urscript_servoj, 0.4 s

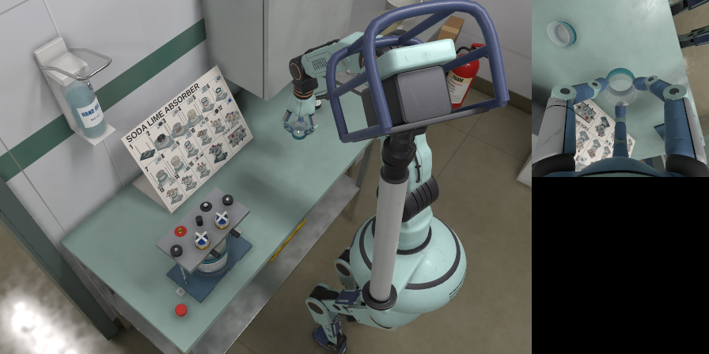R joints 16 10 116 4 45 -135, 387 -109 169, 2 0 -100, -46 89 -1, 42, tips 0 -29 146, 26 15 146, -24 14 146. Torso joints 247. Base. Camera -167 767 1283, 37 -47 -80, -78 -62 0
servoj([0.2722, 0.1683, 2.0186, 0.0660, 0.7863, -2.3629])
rq_move(180)
set_thumb([0.000, -0.029, 0.146])
set_index([0.026, 0.015, 0.146])
set_middle([-0.024, 0.014, 0.146])
set_torso([0.247])
set_base([0.000, 0.000, 0.0000])

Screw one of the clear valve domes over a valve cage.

servoj([0.0349, 0.0693, 2.0532, 0.0232, 0.8715, -2.5731])
rq_move(206)
set_thumb([0.000, -0.013, 0.140])
set_index([0.005, 0.005, 0.138])
set_middle([-0.005, 0.001, 0.137])
set_base([0.000, 0.000, -0.0002])
